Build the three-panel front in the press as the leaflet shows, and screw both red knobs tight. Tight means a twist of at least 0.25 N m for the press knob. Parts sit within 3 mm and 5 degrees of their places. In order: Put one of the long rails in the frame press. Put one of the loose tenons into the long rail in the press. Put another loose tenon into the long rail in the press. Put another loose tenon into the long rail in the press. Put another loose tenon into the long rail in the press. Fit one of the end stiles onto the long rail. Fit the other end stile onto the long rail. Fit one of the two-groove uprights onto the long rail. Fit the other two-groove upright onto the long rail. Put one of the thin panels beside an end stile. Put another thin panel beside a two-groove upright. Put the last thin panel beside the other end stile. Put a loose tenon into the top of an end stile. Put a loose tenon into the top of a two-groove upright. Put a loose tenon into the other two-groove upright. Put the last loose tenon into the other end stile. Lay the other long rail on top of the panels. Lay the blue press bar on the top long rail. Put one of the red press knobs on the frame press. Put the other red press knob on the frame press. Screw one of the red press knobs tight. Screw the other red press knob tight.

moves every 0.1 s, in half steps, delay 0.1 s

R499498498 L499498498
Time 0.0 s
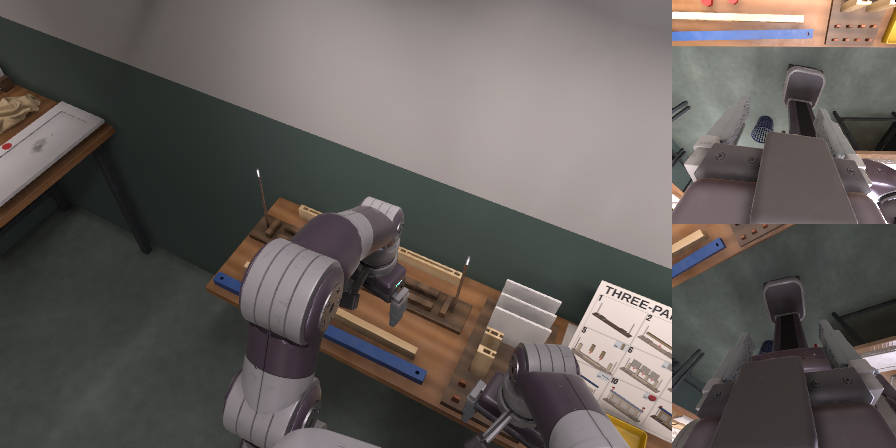C551 R557709313500600500577500436094e551616254 L512714374500600501576500435094e486618322

R499492498 L499492498
R499480498e499482498 L499478498e500482500
R499464498e500464500 L501464497e500464500
R499454498e500454500 L501456497e501456502
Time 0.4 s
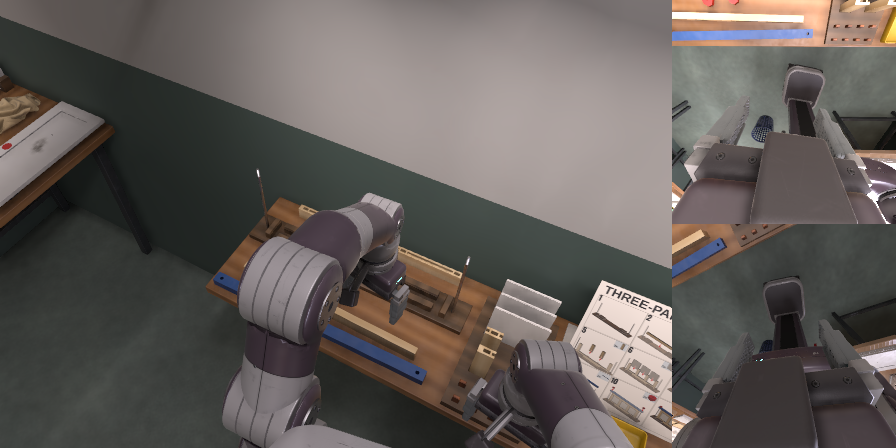C551 R557706313500600499577500436094e551615253 L512710374500600501576500435094e486617321

R501458497e501458502 L499458498e501458502
R501472497e501466504 L499470498e501466502
hold
R499496498
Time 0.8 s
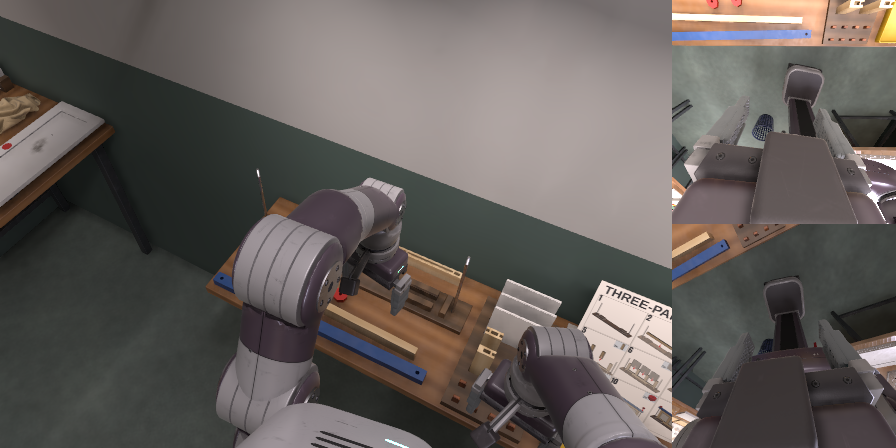C551 R557699313500600499577500436094e551606254 L512703374500600501576500435094e486608322

hold
hold
hold
hold
B503505502
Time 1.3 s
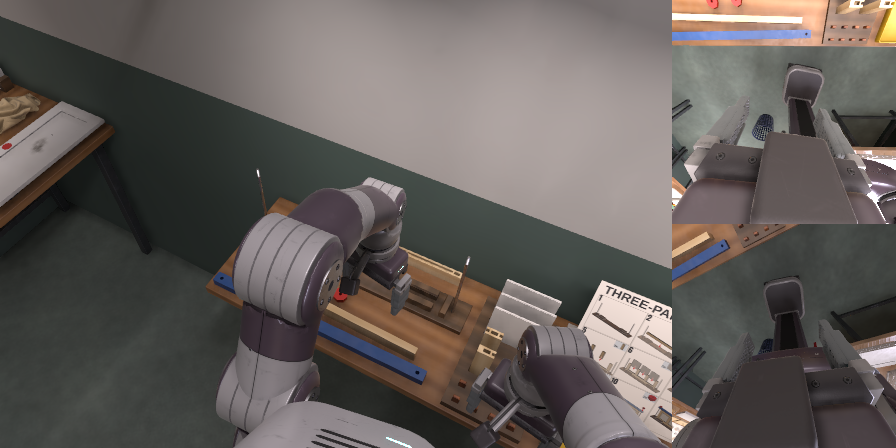C551 R557699313500600499577500436094e551606253 L512703374500600501576500435094e486608322

B507512505
B511519508
B515525511
B519532515
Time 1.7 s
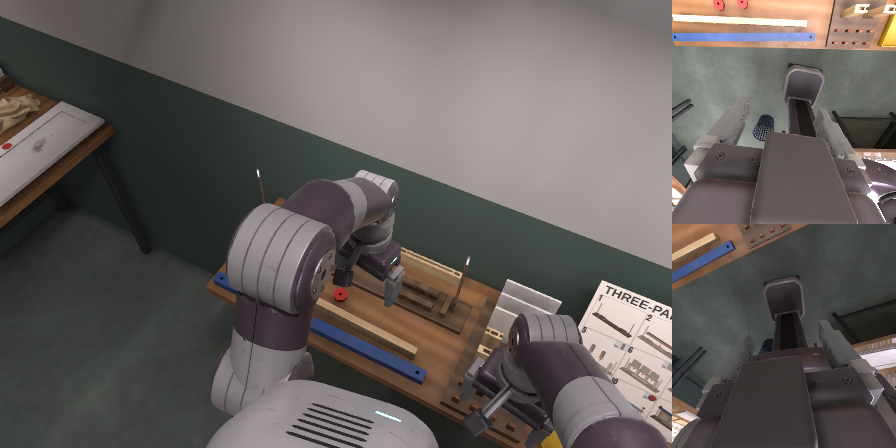C551 R554699319500600500578500437094e550606259 L509703379500600501577501437094e484608326

B522539518
B525545519
B528550521
B531554524
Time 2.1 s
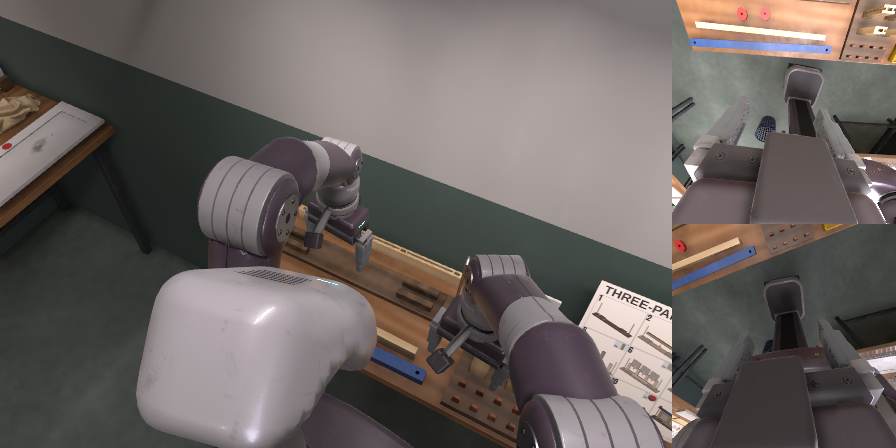C551 R544699341500600500581500441094e544606278 L495703398500600501581501441094e474608342

B532557526
R498500502 B534560527
B535563527
B535564527
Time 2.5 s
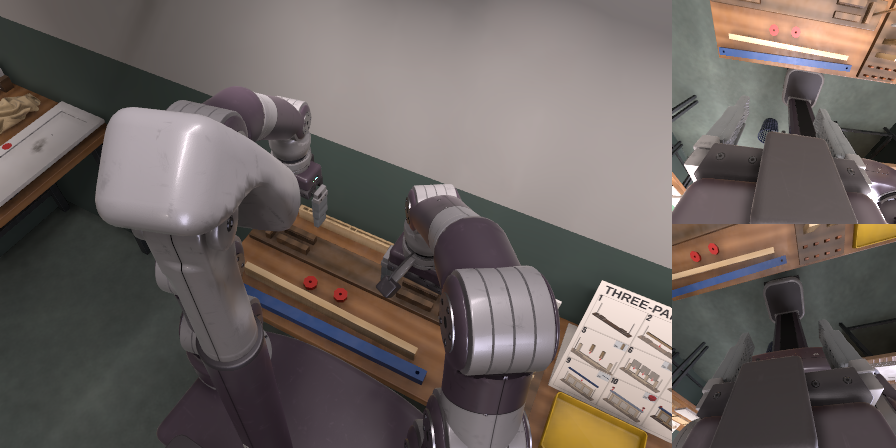C551 R527699370500600500585500448094e532606307 L475703424500600501585501447094e459608366

B535563527
B535563528
B534561527
B532558526
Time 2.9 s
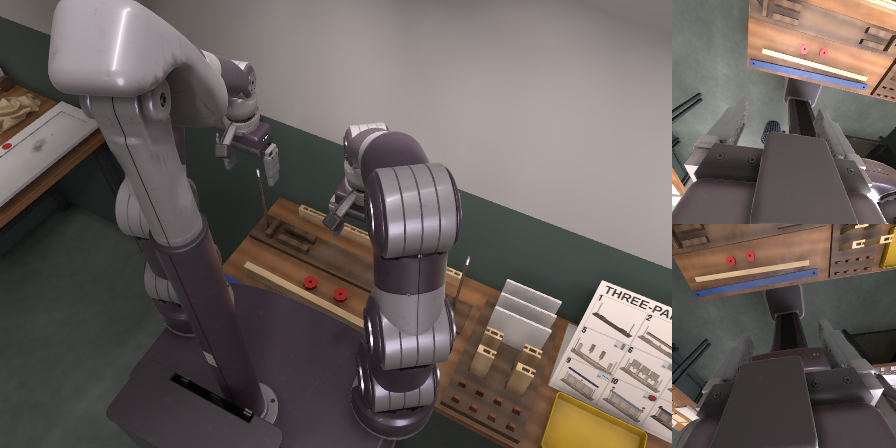C551 R507699401500600499589500455094e517606338 L450703450500600501589500454094e439608390

L501496494 B531555524
B529550522
B527546520
B523540518
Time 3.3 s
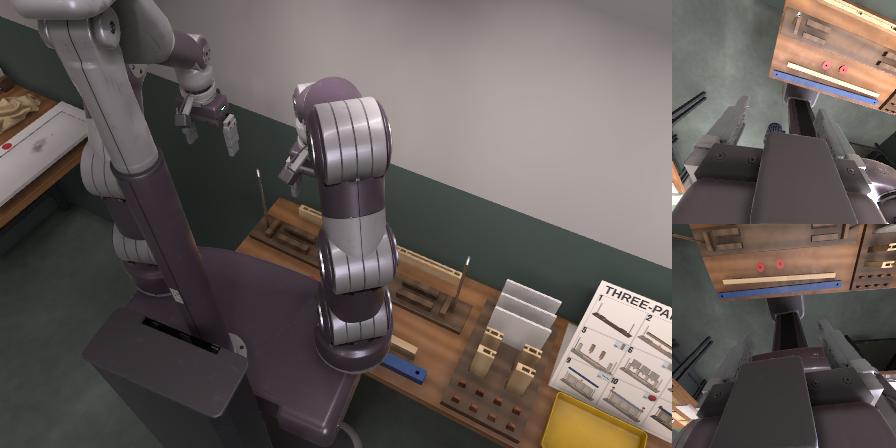C551 R487699425500600499592499461094e502606363 L427703470500600501592500461094e420608410

B519534515
B516528512
B512521509
B508514506
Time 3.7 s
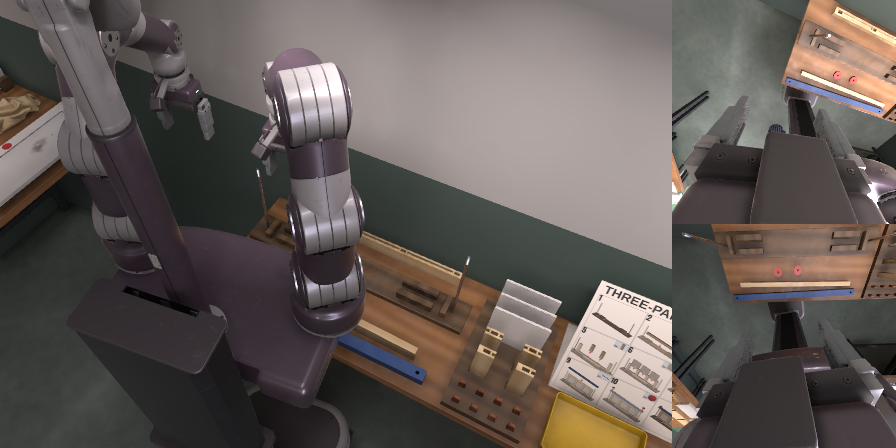C551 R475699439500600499594499465094e491606379 L413703481500600501594500465094e407608422

B504506503
hold
hold
hold
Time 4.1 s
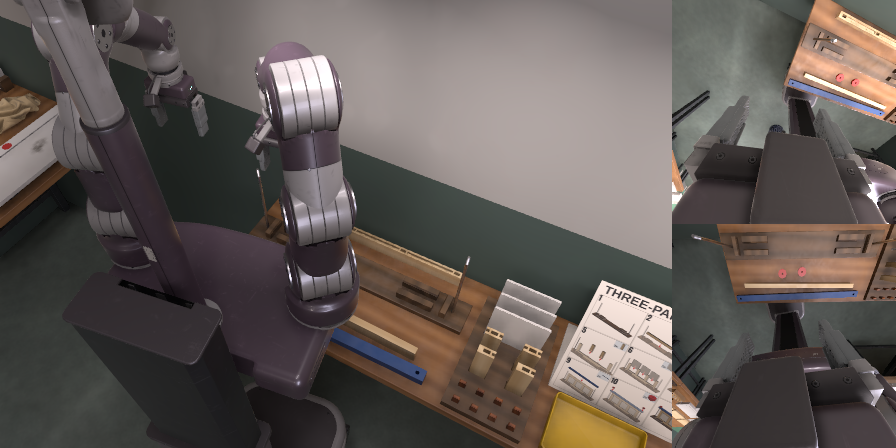C551 R473699441500600499594500466094e488606383 L411703483500600501594500465094e404608425

hold
hold
E495501
E475505
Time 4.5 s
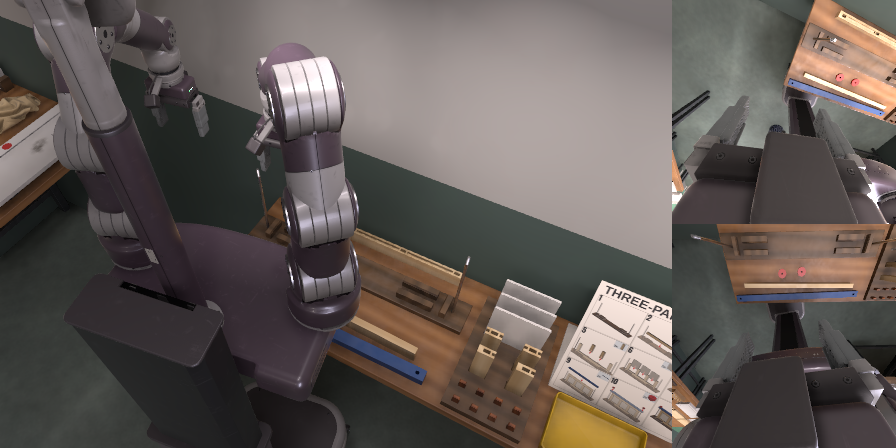C551 R473699441500600499594500466094e488606383 L411703483500600501594500465094e404608425

E443510
E409516
E385520
E377522
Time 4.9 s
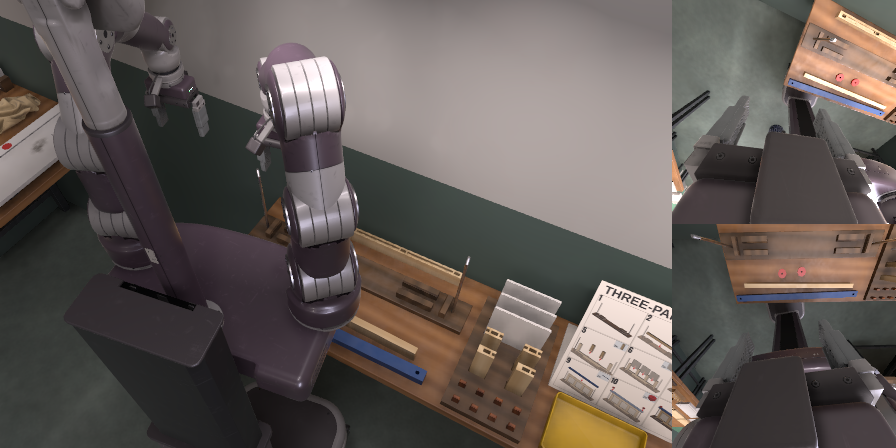C551 R473699441500600500594500466094e488606383 L411703483500600501594500465094e404608425

E387520
E413516
hold
hold
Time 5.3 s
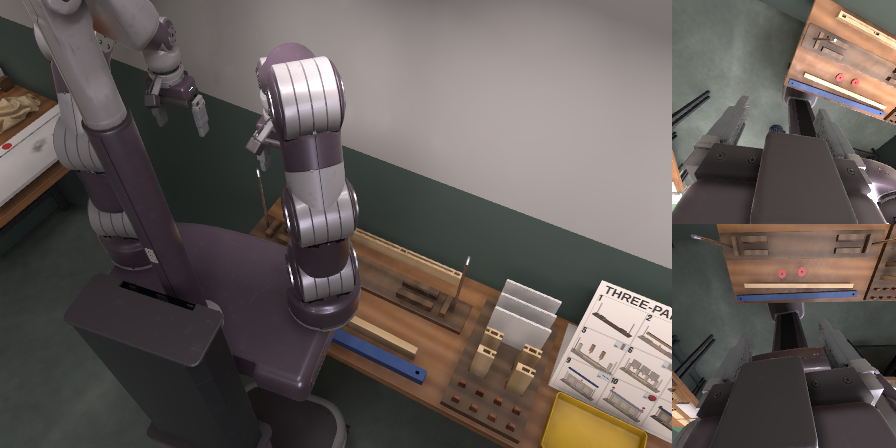C551 R473699441500600499594500466094e488606383 L411703483500600501594500465094e404608425

hold
hold
hold
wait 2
R510516505501510501460 L490518495500488500500
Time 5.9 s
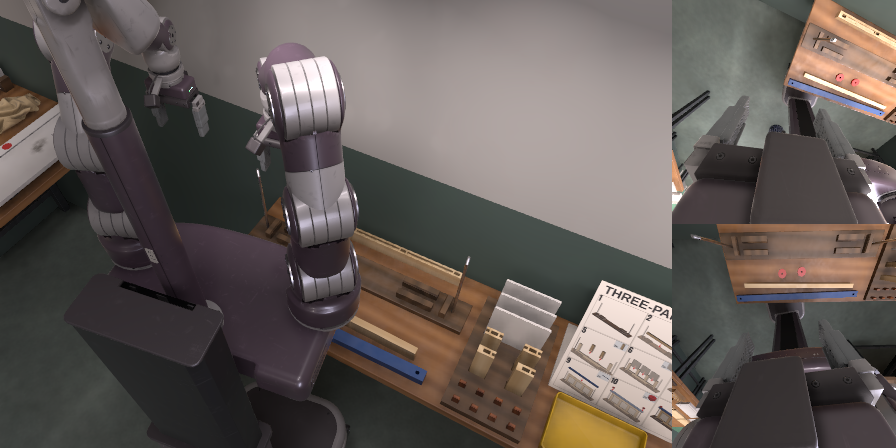C551 R473699441500600499594500466094e488606383 L411703483500600501594500465094e404608425

R520538514501520501460 L479540492500474500500
R534564526504534502465 L465568488500460500500
R546586534505546503500 L453590486500446500500
R553602538507554502500 L446606484500436500500
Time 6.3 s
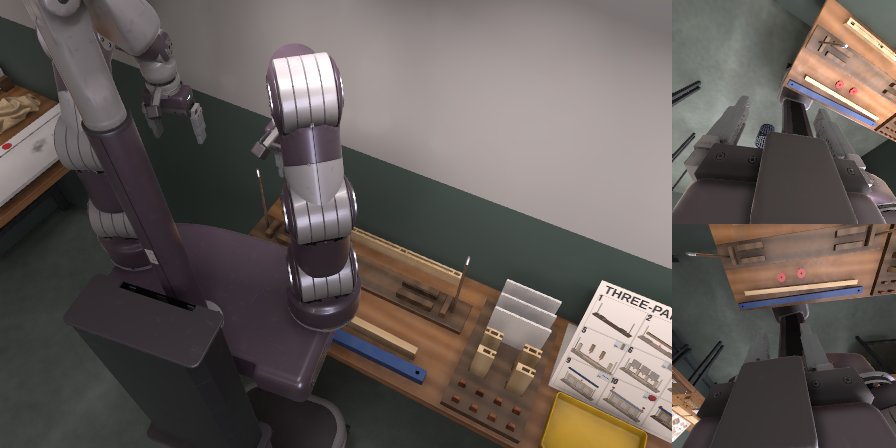C551 R477707444499600501588501453046e488607389 L406712481500600500598500482094e403609429

R557608540507558502500 L441612483501432501500
R559608541507560502500 L440616481500430503500
R560608540508560503500 L442614480500430503500
R561610542510560502500 L442614480501430501500
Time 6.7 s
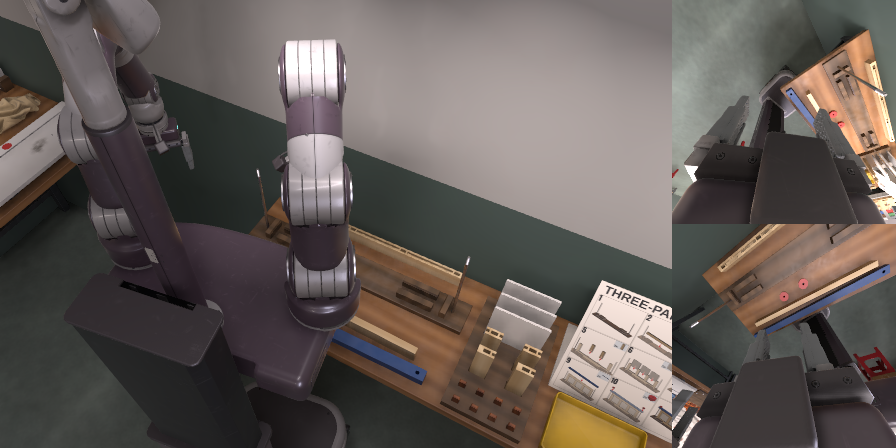C551 R489729452498600504562505422046e490615408 L394736479501600500595500530094e398618444

R563610540508560500500 L442614480503430503500
R560608540508558500500 L444606480503434503500
R560608540510560502500 L450594483501442501500
R562608539510560502500 L463570485501456501500
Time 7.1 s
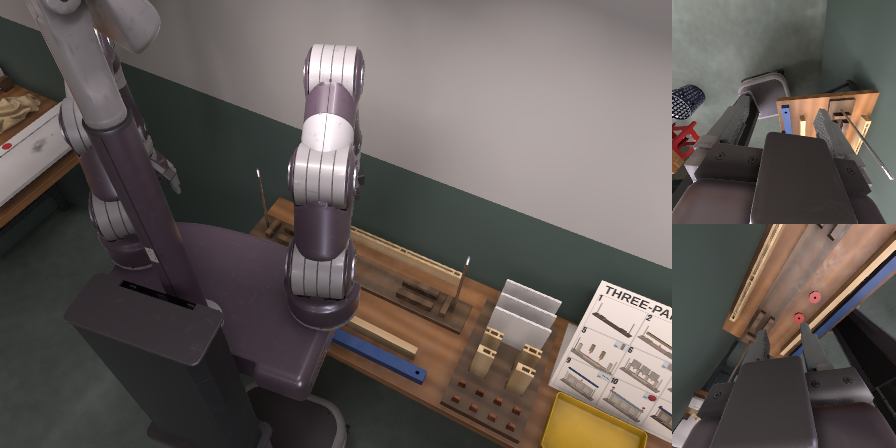C551 R501753461499600509523509403046e498631428 L382760475500600500569500573094e386635460

R562608539510560502500 L477544489501472501500
R562608539510560502500 L489520494501486501500
R560606537508556503500 Le499510490
R552600534507548502500 L500500497
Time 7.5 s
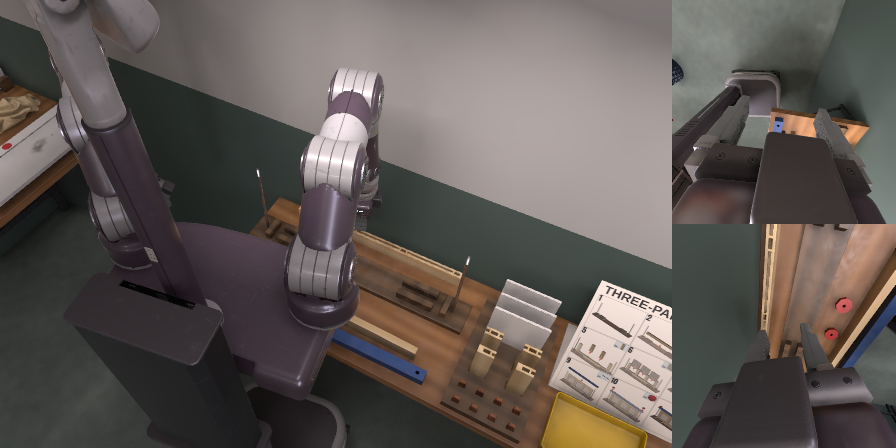C551 R514777470502599514479514403046e507653440 L376771473500600499550500587094e380645464

R541592528506538500500
R527580524504524499500
R517570519504514499500
R509556513
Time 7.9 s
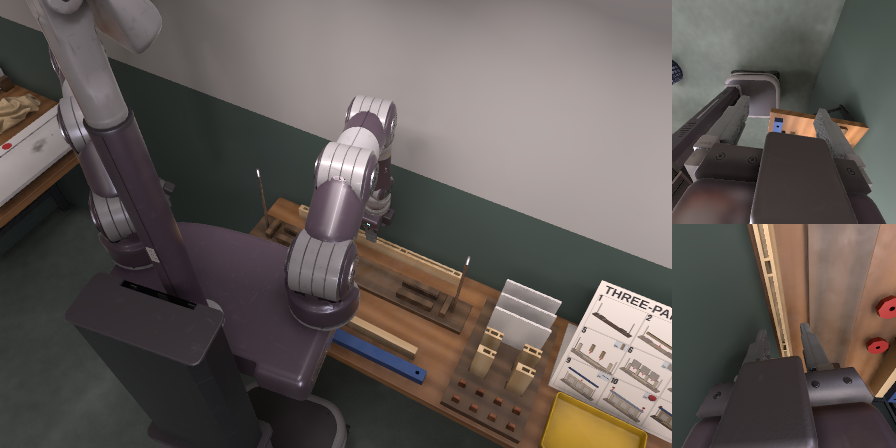C551 R522797476505599515453516413046e514672447 L376771473500600500550500587094e380645463

R505542509
R503524506
hold
R500498500
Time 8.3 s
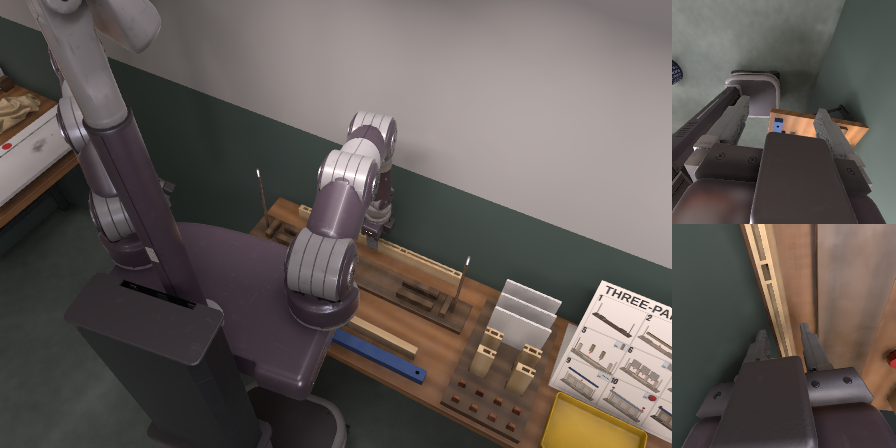C551 R524807478505599516451517415046e515682449 L376771473500600500550500587094e380645463

hold
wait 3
L502496496
R502498496
hold
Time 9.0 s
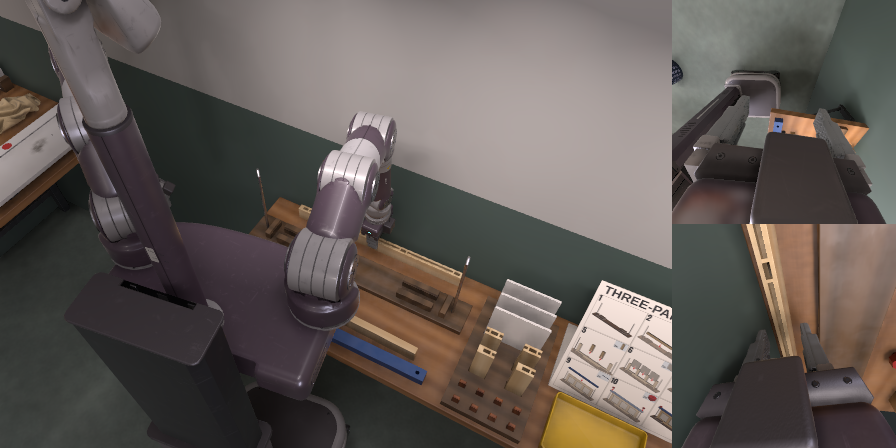C551 R524806478506598516451517415046e514682449 L376771473500600500550500587094e380645463

hold
hold
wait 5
R499516496
R497536497
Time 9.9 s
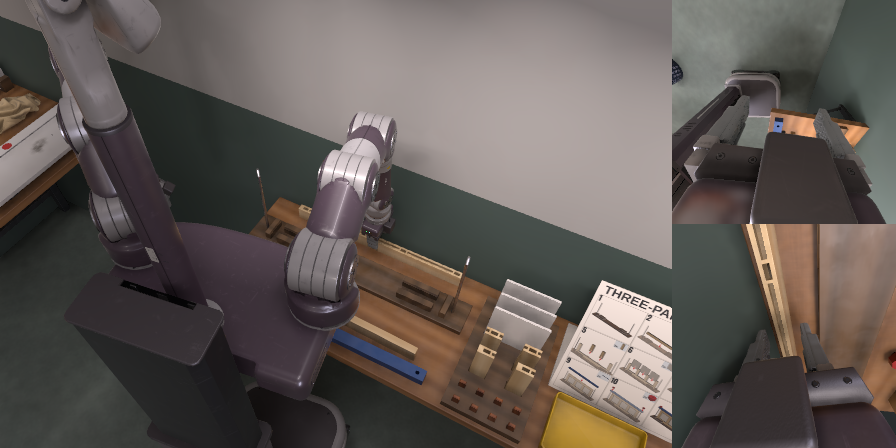C551 R524807478506598517451517415046e514682449 L376771473500600500550500587094e380645463

R497544500501500501500
R501538504501500501481
R501522504497500503500
R499508490489500502500
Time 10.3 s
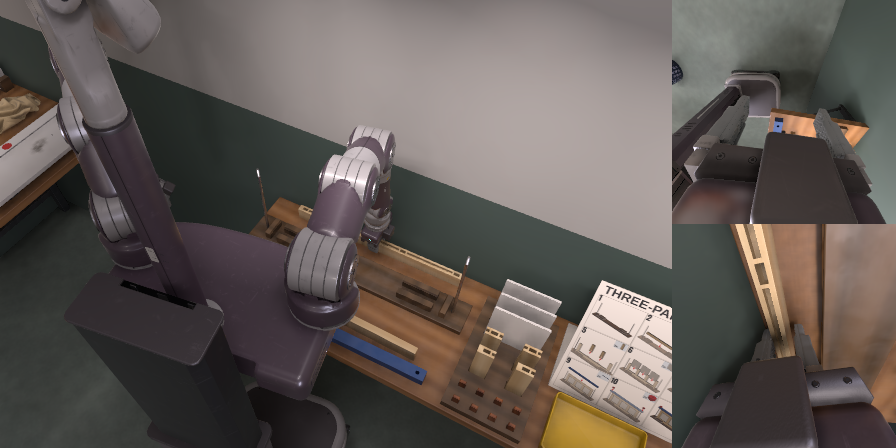C551 R523815478505599516451516415026e514691448 L376771473500600500550500587094e380645463

R496498487487500501500
R494498484486500502500
R495496486483500505500
R495496486483500505500
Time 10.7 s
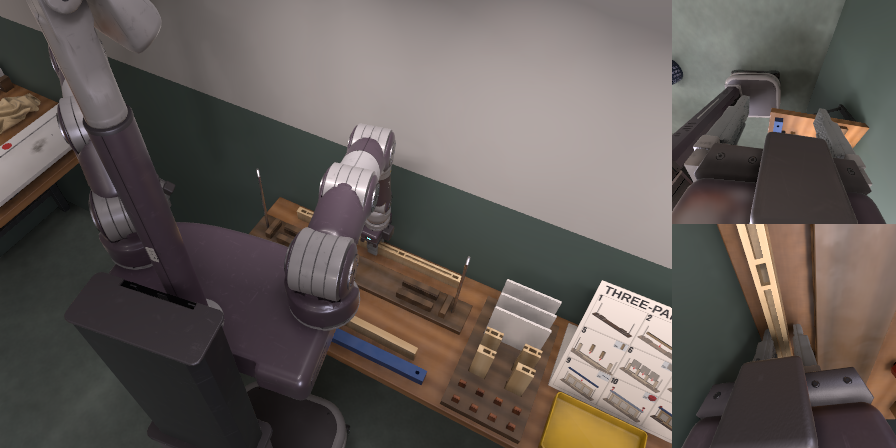C551 R522816476502600507451507413027e515691450 L376771473500600500550500587094e380645463

R496498490490500504500
hold
hold
hold
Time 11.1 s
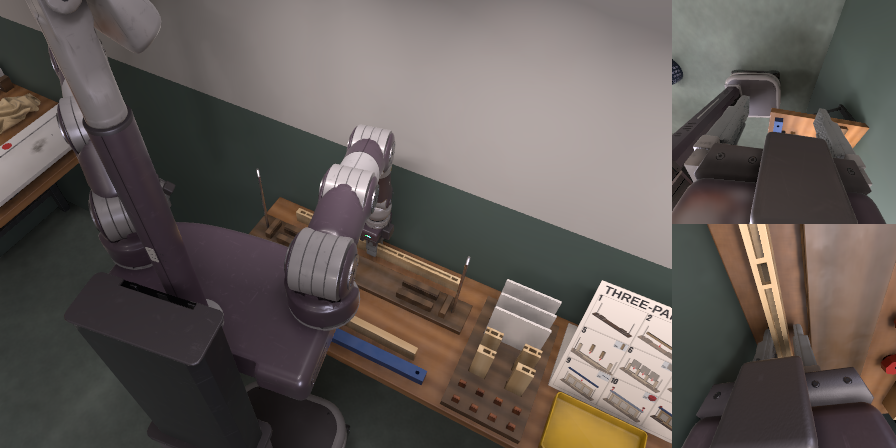C551 R522816475500600500450500413027e514692451 L376771473500600500550500587094e380645463

R501498499500500500473
hold
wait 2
R500494497
R499478496e499496499 Le505502490
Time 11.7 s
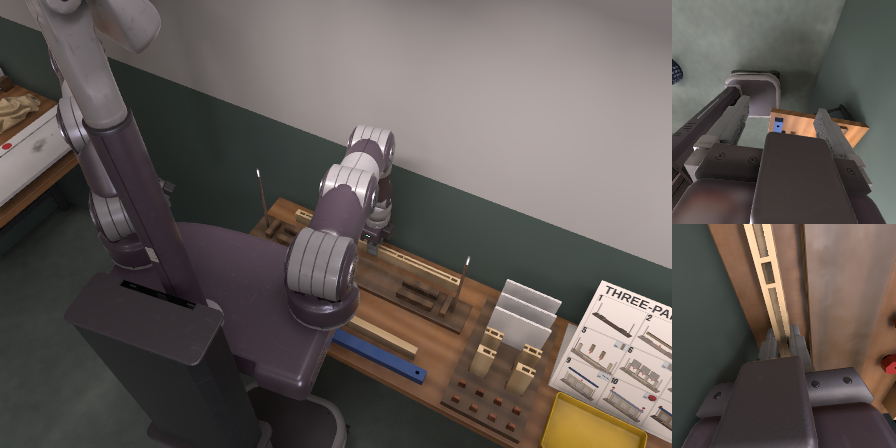C551 R522815475500600500450500413019e514692451 L376771473500600500550500587094e380645463

R497454494e501454507
R495430491e501428510 Le503500497
R491420487
R481436482
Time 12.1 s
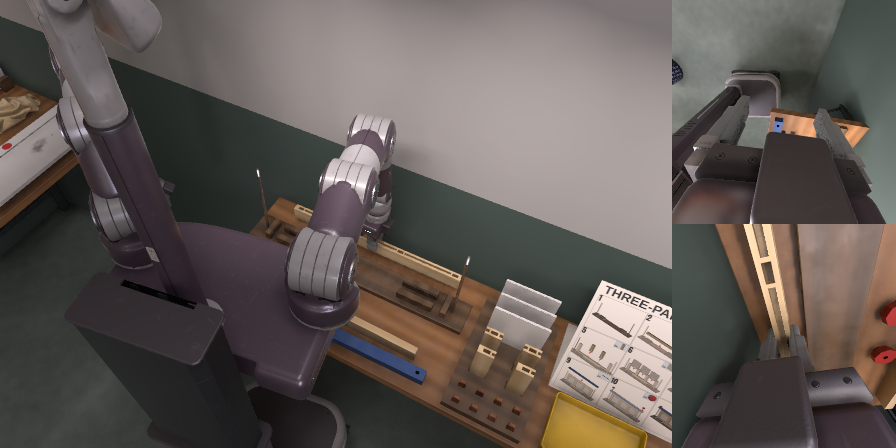C551 R521807474500600501450501413019e514683451 L376771473500600500550500587094e380645462

R470458476
R466482474
R466500471
R465514464
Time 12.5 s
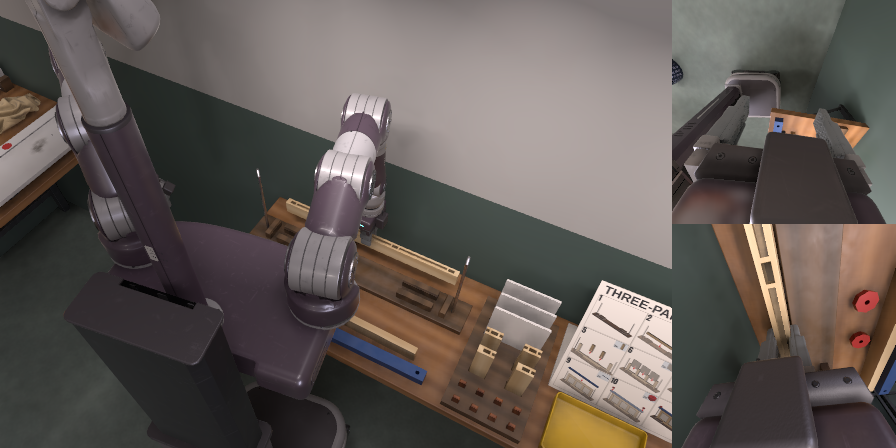C551 R516798470500600500450500413019e511672451 L376771473500600500550500587094e380645462

R467520457
R472518460
R481514466
R491506481
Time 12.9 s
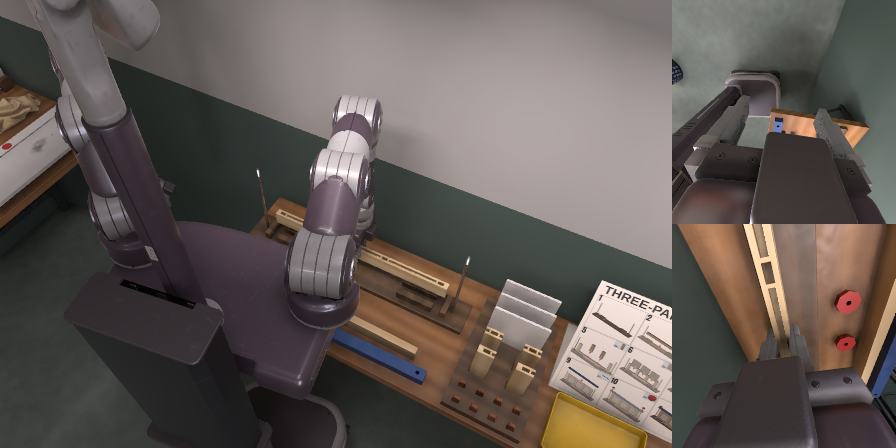C551 R509802463500600500450500413019e507674452 L376771473500600500550500587094e380645462

hold
hold
hold
hold
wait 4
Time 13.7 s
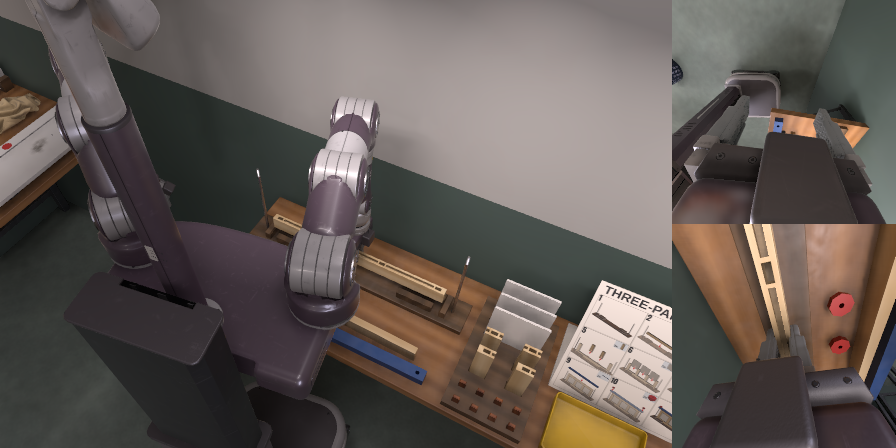C551 R508803461500600500450500413019e506675452 L376771473500600500550500587094e380645462

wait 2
R500500494
R499502493
R499506493
R500508497
R500510497
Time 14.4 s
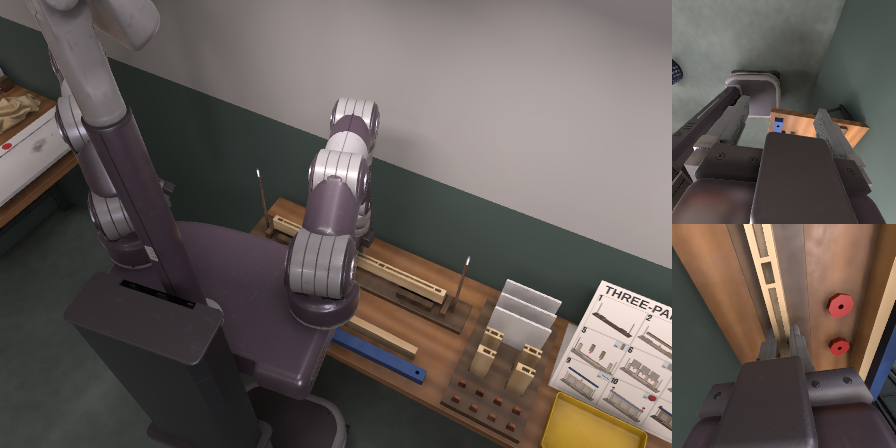C551 R508804460500600500450500413019e506676452 L376771473500600500550500587094e380645462

R500508497
R500508497
R501508499
R500510497
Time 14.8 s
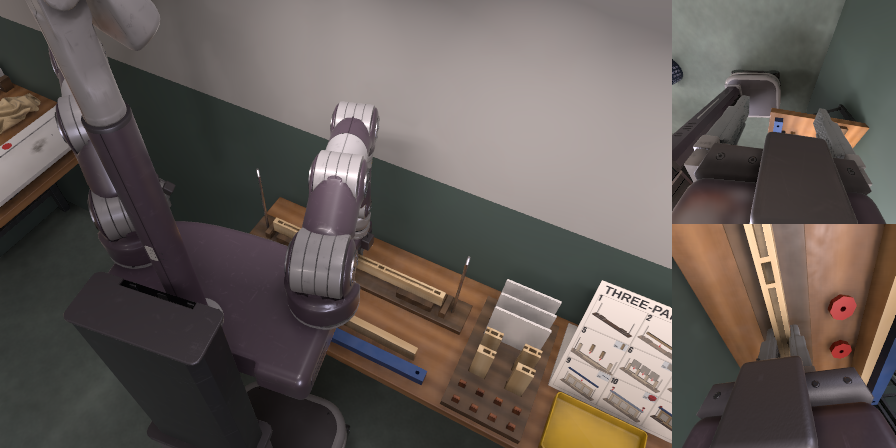C551 R507806460500600500451500413019e506679452 L376771473500600500550500587094e380645462

R500508497
R500508497
R501508499
R501510499
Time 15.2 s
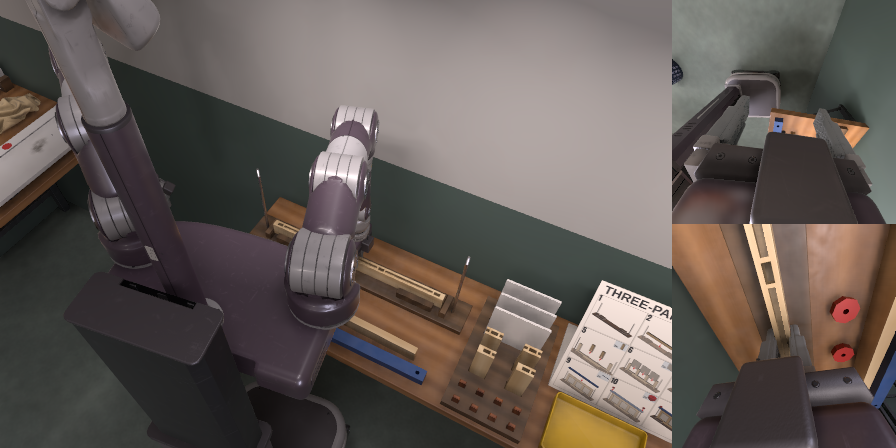C551 R507809460500600500451500413019e506681452 L376771473500600500550500587094e380645462

R500510497
R500508497
R500498497
hold
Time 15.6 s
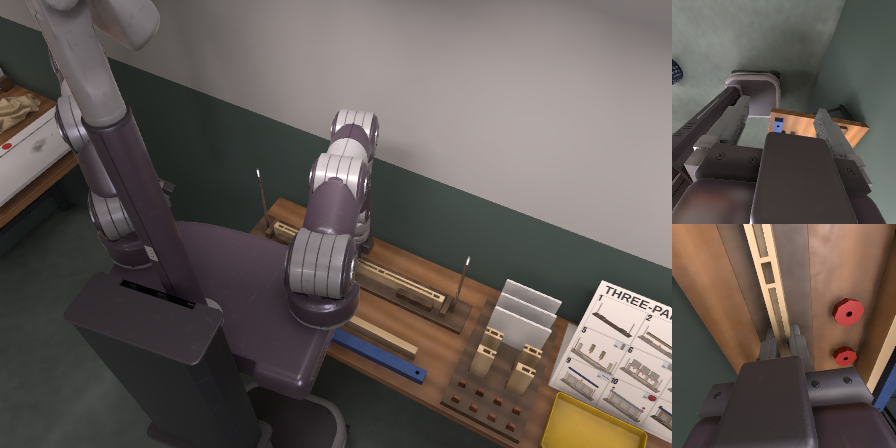C551 R508811460500600500451500413019e506683452 L376771473500600500550500587094e380645462

R501498499
hold
hold
hold
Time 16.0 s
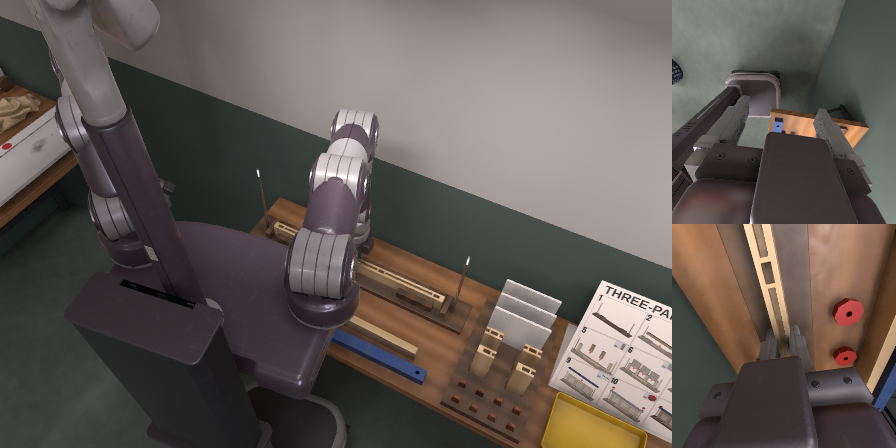C551 R507811460500600500451500413019e506683452 L376771473500600500550500587094e380645462

R501498499500500500515
R501498499500500500513
hold
R500486497
